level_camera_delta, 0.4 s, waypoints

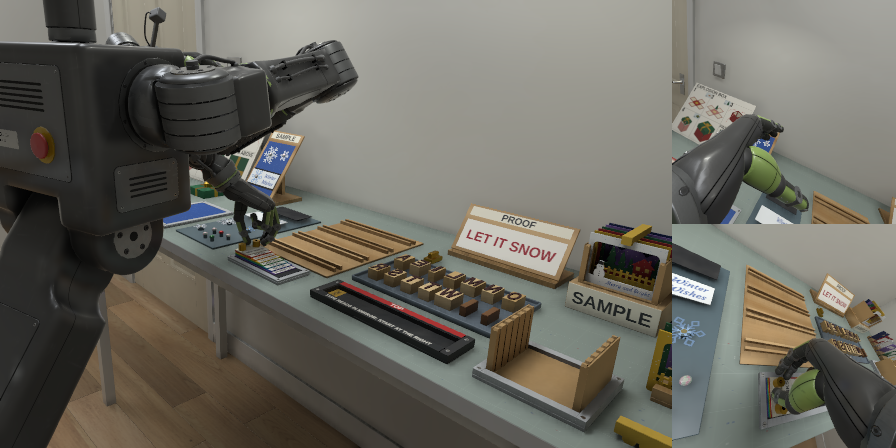R -159 366 1060, 0 100 0, 97 0 25, 19, tips 15 30 124, 24 63 126, 6 64 125, -10 42 63, -22 40 57. L -262 55 1263, 86 51 8, -6 26 -96, 96, tips 15 12 123, 21 -106 124, 4 -106 125, -13 -107 122, -28 -104 102. Base. Camera 1229, 1 30 96, 100 -4 0

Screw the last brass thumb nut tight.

R500500500500493500498t500502500i500497500m500498500r500499502l500500502 L500500500500500500500 B500500500
